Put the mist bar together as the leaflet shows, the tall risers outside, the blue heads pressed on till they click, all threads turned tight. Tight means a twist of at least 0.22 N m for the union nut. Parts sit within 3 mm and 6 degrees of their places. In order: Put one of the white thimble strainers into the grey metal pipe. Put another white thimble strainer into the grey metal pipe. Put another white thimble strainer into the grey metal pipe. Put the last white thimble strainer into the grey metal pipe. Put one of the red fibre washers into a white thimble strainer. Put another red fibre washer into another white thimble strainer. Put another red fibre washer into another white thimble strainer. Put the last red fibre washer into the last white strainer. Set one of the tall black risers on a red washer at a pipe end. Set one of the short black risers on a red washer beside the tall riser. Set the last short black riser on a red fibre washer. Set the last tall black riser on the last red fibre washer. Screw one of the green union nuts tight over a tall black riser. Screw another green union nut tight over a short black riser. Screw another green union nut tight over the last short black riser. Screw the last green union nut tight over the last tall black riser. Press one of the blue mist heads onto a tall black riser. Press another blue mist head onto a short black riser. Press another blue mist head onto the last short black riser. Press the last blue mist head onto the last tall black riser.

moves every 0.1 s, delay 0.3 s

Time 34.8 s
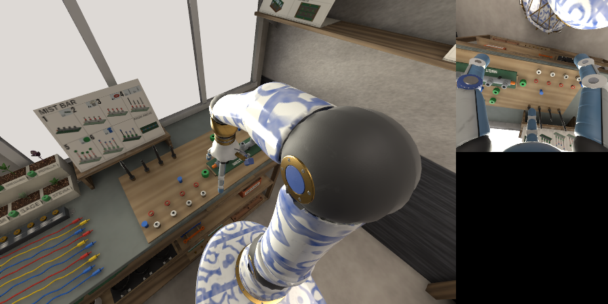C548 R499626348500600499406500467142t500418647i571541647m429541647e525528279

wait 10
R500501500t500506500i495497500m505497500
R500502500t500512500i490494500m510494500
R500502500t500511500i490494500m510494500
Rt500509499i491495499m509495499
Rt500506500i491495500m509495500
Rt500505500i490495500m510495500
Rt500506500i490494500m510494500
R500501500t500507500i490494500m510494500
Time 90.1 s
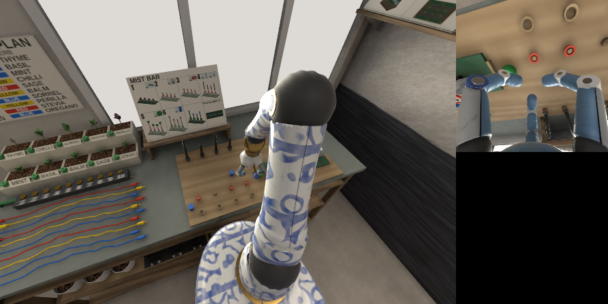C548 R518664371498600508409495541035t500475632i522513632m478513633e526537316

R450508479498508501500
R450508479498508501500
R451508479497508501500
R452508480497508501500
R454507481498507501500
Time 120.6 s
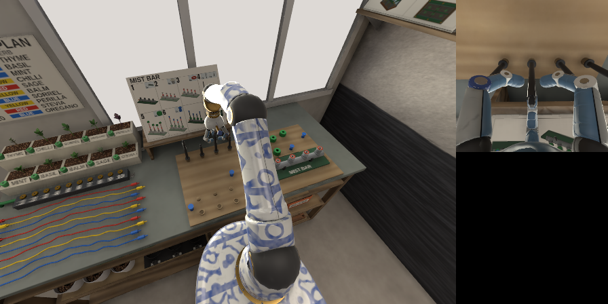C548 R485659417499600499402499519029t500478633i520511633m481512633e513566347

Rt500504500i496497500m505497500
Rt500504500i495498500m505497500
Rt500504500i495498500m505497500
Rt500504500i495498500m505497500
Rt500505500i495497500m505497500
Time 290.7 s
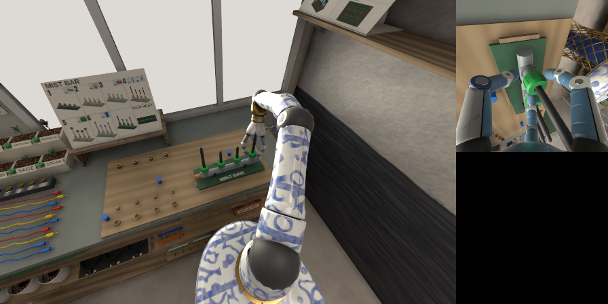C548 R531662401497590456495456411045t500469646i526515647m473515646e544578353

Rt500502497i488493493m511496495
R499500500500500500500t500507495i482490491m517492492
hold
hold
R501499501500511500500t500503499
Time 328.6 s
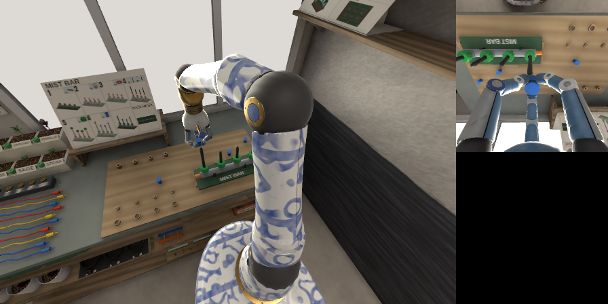C548 R475619377499600500402499518013t500486646i513507646m488507646e520535311

R498503501499500497500
R496507502499500496500
R497511502
R499511501500500499500
R500510500
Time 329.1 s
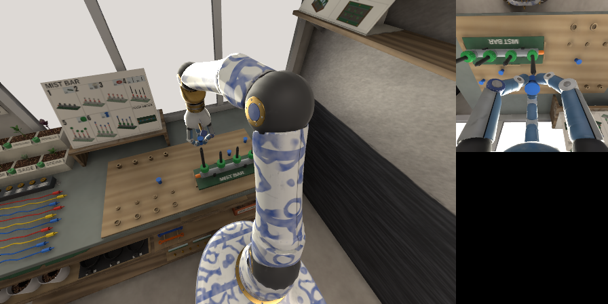C548 R474620377501600499402501519013t500486646i513507646m488507646e518537314

R500509500
R500508500
R500507500
Ri490495495m510495495
hold
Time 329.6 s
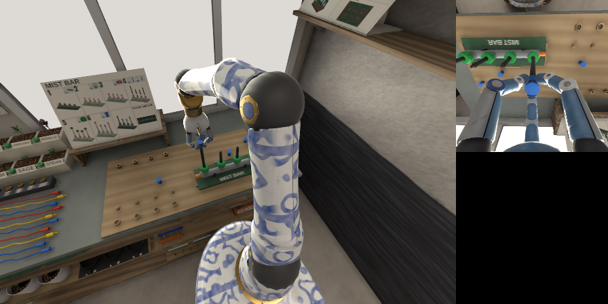C548 R474625378503600498402503519013t500486646i514507646m488507646e518538316

hold
R500501500t500515492i482490489m518491489
R500502500t500523486i473484480m527485480
R500504500t500525484i470482477m530484477
R500505500
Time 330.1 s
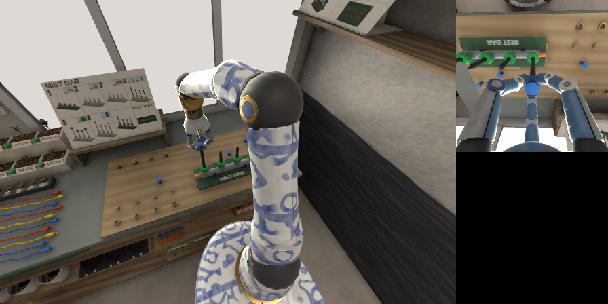C548 R474627378502600499402503519013t500486646i513508646m488507646e518538316

R500506500i470483477m529484477
R500506500
R500507500
R500508500
R500509500
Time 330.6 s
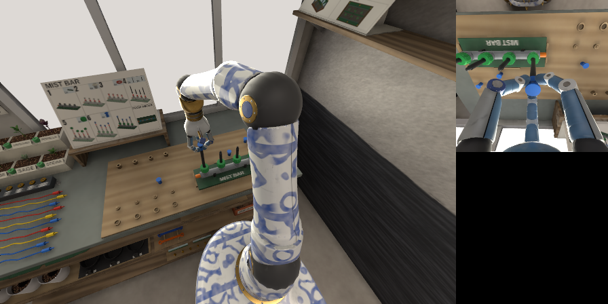C548 R474629378502600499402503519010t500488645i513507645m489507645e517538317

hold
hold
R500505499t500512494i484491491m516491491
R500503499t500500499i499500500m501500500
R500502499t500499500i501500500m499500500
Rt500499500i501501500m499501500
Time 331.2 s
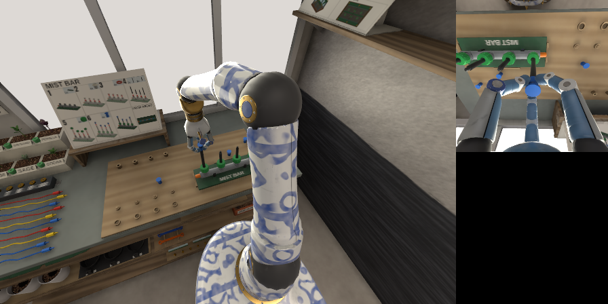C548 R474629378502600499402502519011t500488645i513507645m489506645e518538317

Rt500499500i501501500
Rt500498500i502501500m499501500
Rt500494500i505502500m496503500
Rt500493500i504502500m495504500
Rt500495501m495503501
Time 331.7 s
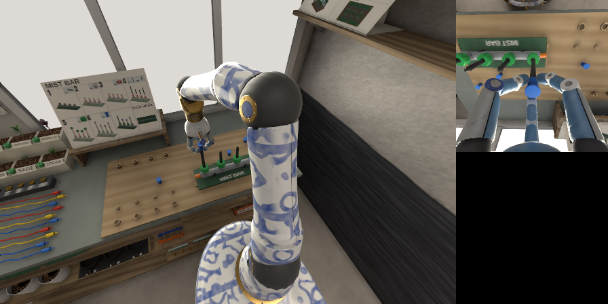C548 R474630377502600499402503519016t500485646i515509646m486508646e518538316

R500499500t500496501i502502501m496502501
R500495500t500495501i504502501m496502501
R500489500
R500481500
R499476499i501501500
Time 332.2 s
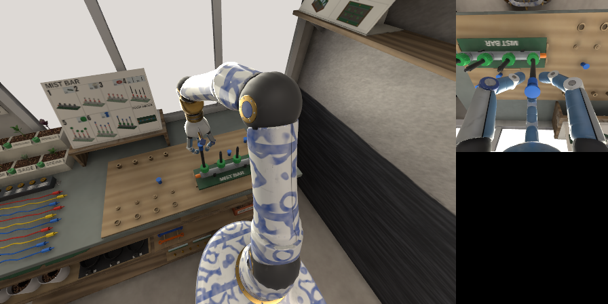C548 R474629377502600499402503519030t500477647i520512646m480511646e518538316

R495481493
R488492486
R478509478500500501500
R470523475
R466532477
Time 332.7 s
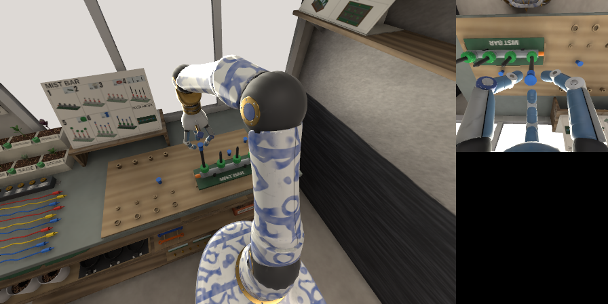C548 R471621375502600499402503519035t500474647i522513647m478513647e517536312

R464536481500500501500e486510515
R463537487
R462538491
R460538496500500502500
R460538500
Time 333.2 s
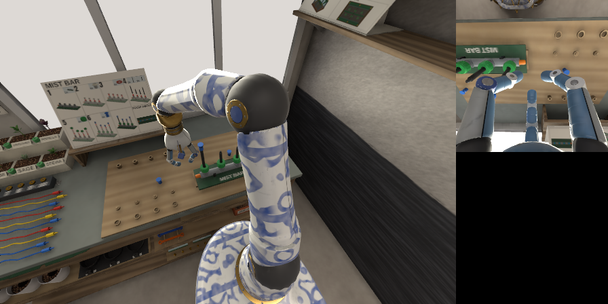C548 R454636364501600499402502519035t500474647i522513647m478513647e510540317

R461538504
R460537508
R461536512501500502500
R464533514
R472525513
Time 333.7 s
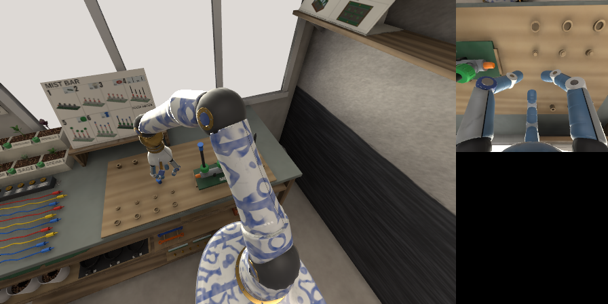C548 R433656364501600498402501519035t500474647i522513647m478513647e495554329

R481517511
R490508506
hold
hold
hold
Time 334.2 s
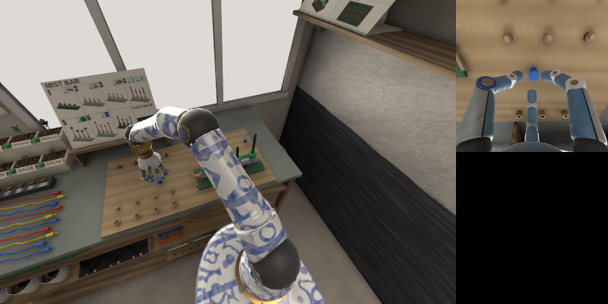C548 R420668369500600498402500519035t500474647i522513647m478513647e484568335

hold
hold
R500506500
R499512500
R499517500500499500500
R500519500
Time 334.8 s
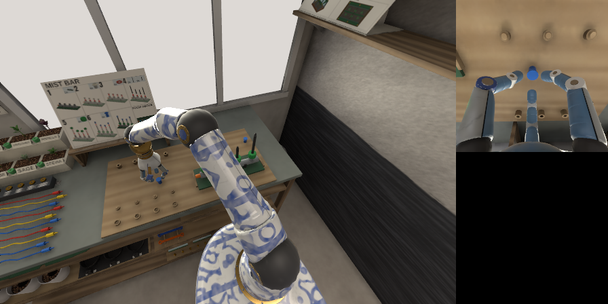C548 R420668370499600499402499519035t500474647i522513647m478513647e484568335

R500517500
R500514500t500503500i497498500m503499500
R500510500t500505500i496497500m505497500
R500506500t500505500i496497500
Rt500505500i495497500m505497500
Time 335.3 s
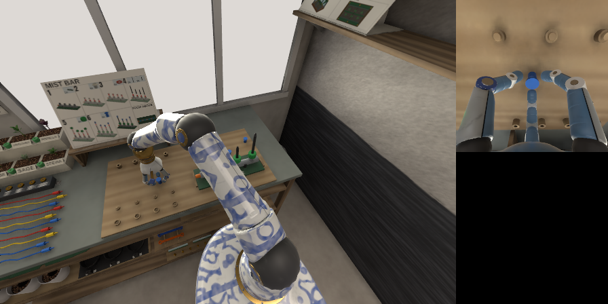C548 R420677369499600499402499518035t500474647i522513647m478513647e482572336

Rt500505500i495497500m505497500
Rt500505500i495497500m505497500
Rt500505500i495497500m505497500
Rt500505500i495497500m505497500
Rt500502499i497499499m503499499
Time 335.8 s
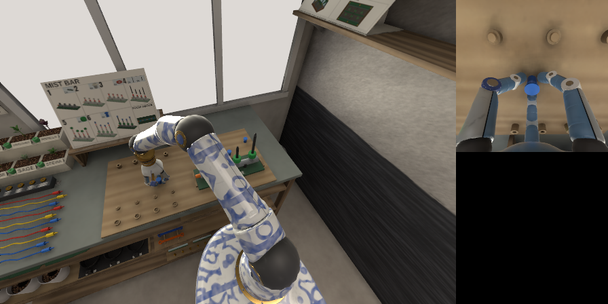C548 R420680369499600499402499518018t500483647i515508647m486508647e481573337

Rt500505497i493496496m507496496
Rt500508495i489494493m511494493
Rt500509496i488493493m512493493
hold
R501499500i489494494m510494494
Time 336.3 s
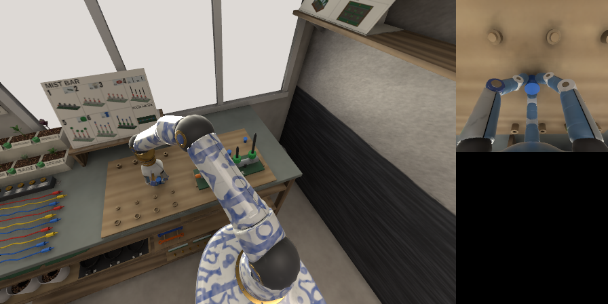C548 R420680369499600499402499518013t500485647i513507647m488507647e481573337

R501494500
R501487502t500508496
R503482509
R506480518
R511476528
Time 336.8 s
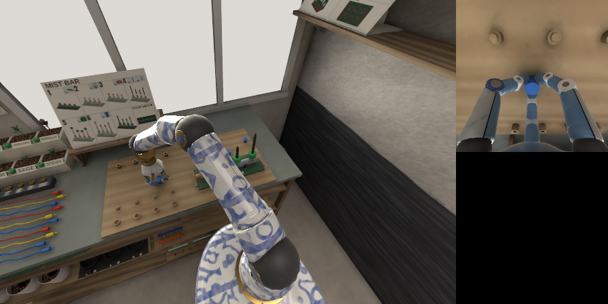C548 R420678369499600499402499518012t500485646i513507647m488507646e482572336

R516471535
R522468537
R525467535
R529466532
R532466528
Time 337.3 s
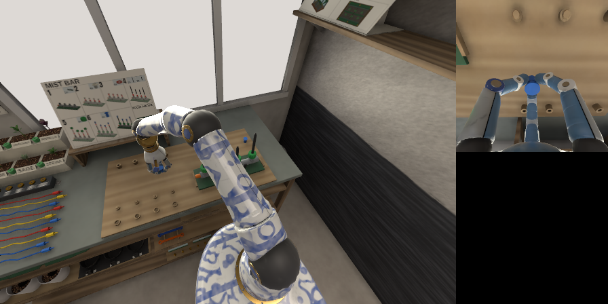C548 R425665382499600499402499518012t500486646i513507647m488507646e488570339

R535466523
R537466519
R541467513
R543469507
R545470501
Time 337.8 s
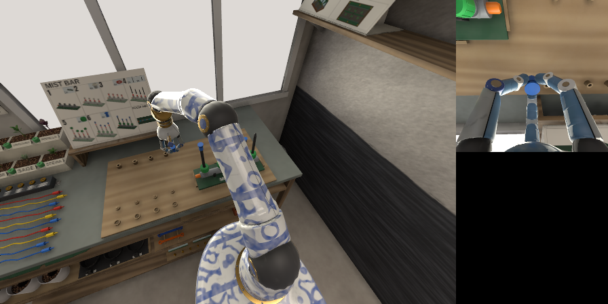C548 R442647397498600499402498518012t500486646i513507647m488507646e499564341

R547473496
R548476490
R547479484
R547484479e528474473
R546490476499501499500e526477471
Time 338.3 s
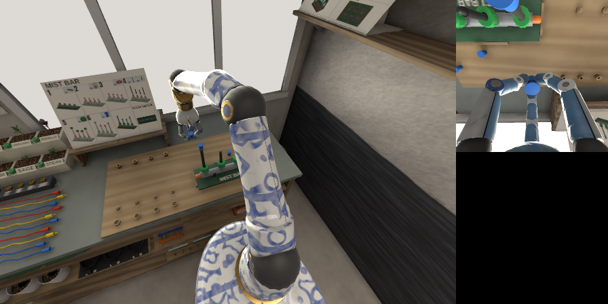C548 R465632399498600500402498518012t500486646i513507647m488507646e514550333

R542500475
R534509476
R523515482
R512517490
R504512496
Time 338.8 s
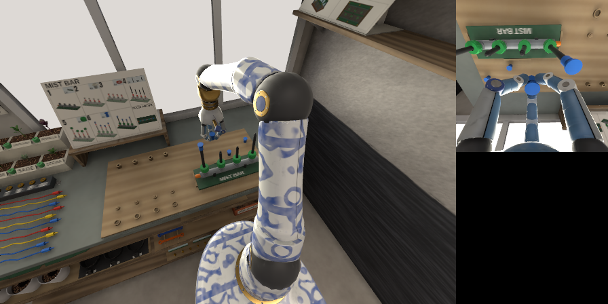C548 R488627388498600500402498519012t500486646i513507647m488507646e526538318

R501505499
hold
hold
R499503502496500501500
R499507503493500502500
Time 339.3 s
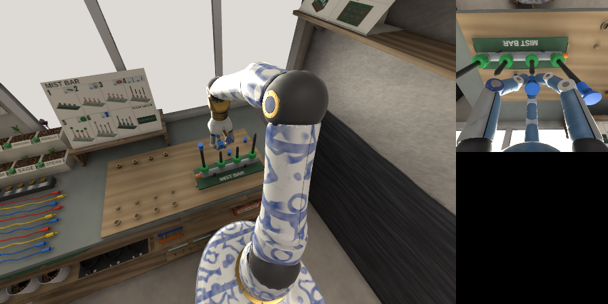C548 R493633384499600499402499519012t500486646i513507647m488507646e527538317

R499511503495500502500
R500511501
R500510499
R500510500
R500509501
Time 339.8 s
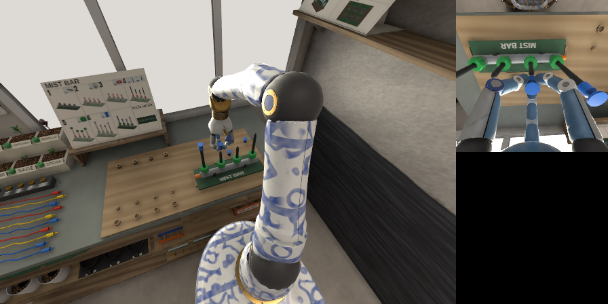C548 R493637385496600493402498519012t500486646i513507647m488507646e528541322

R500507500
hold
R500501500
hold
hold
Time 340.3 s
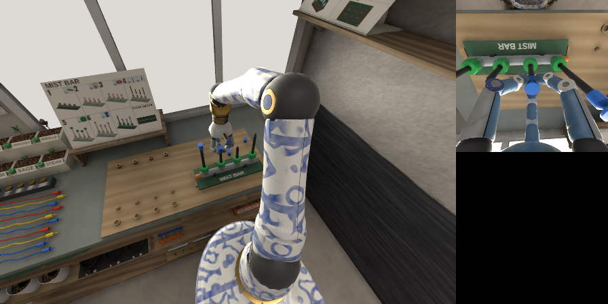C548 R493641385496600493402498519012t500486646i513507647m488507646e528542324

R500501500t500514492i481490487m517489489
R500502500t500522486i471484477m527484479
R500503500t500524485i469483475m530482476
R500505500
R500506500
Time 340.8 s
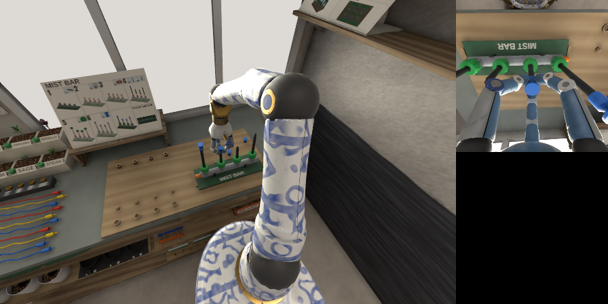C548 R493641385496600493402498519011t500487645i512507646m488506646e528542324

R500506500
R500507500
R500508500
R500508500
R500509500
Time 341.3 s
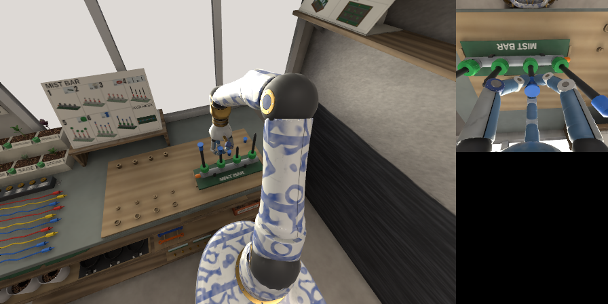C548 R492643385496600493402498519010t500487645i511506645m488507646e528542325

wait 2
R500505500t500517490i477488484m524486483
R500502500t500506497i491496496m509495496
R500502500t500499500i500501500m500500501
R500502500t500499500i501500500m499500500
Rt500499500i501500500m499501500
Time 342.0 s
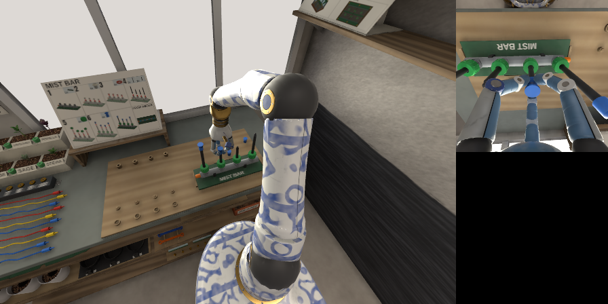C548 R493643385496600493402498519011t500487645i512506645m488507646e528542324

Rt500498500i501501499m499501499
Rt500495500i503503499m496502499
Rt500493501i505504500m494503500
Rt500496501
R500499500t500496501i504503501m496502501
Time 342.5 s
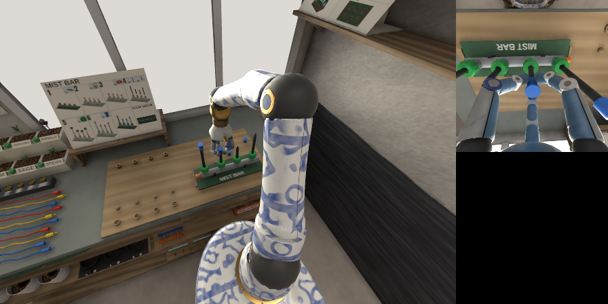C548 R493643385496600493402498519018t500483645i515507645m486509646e528542325

R500494500t500495501i504503501m496502501
R500489500m497502500
R500481500
R500476502
R500479509500501500500
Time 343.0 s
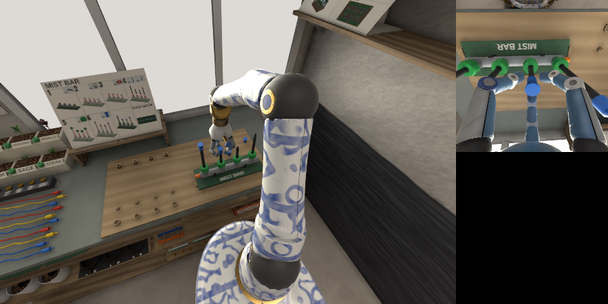C548 R493641385496600493402498519033t500475647i521512646m479512647e528542324

R499488519500502500500
R499502533501505499500
R500515542501507499500
R503527543502509499500
R506535541503510499500
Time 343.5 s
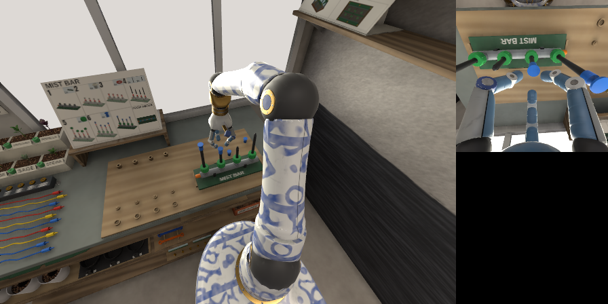C548 R492634393497600494403498523035t500474647i522512646m478513646e527544327

R510541534503511499500
R513546527503511499500
R517547516503511499500
R519545507503510499500
R517536500502508499500
